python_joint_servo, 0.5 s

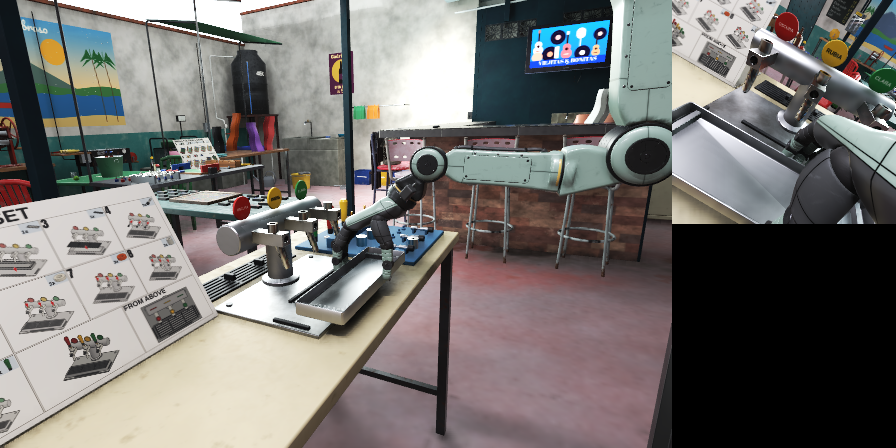R joints -11 -11 104 5 -54 8, 498 129 838, 0 17 -99, 100 9 2, 93, tips 19 0 149, 27 112 150, 6 113 150, -16 113 145. Torso joints 768. Base. Camera 107 826 1149, 53 -81 -25, -84 -54 -4
arm.servo_j([-0.200, -0.191, 1.822, 0.082, -0.950, 0.142])
arm.gripper.move(0.093)
arm.move_thumb(0.019, 0.000, 0.149)
arm.move_index(0.027, 0.112, 0.150)
arm.move_middle(0.006, 0.113, 0.150)
arm.move_ring(-0.016, 0.113, 0.145)
torso.move(0.768)
base.move(0.000, 0.000, 0.000)

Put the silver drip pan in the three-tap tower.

arm.servo_j([-0.195, -0.176, 1.808, 0.084, -0.950, 0.140])
arm.gripper.move(0.078)
arm.move_thumb(0.019, 0.044, 0.145)
arm.move_index(0.027, 0.089, 0.151)
arm.move_middle(0.006, 0.099, 0.149)
arm.move_ring(-0.016, 0.105, 0.146)
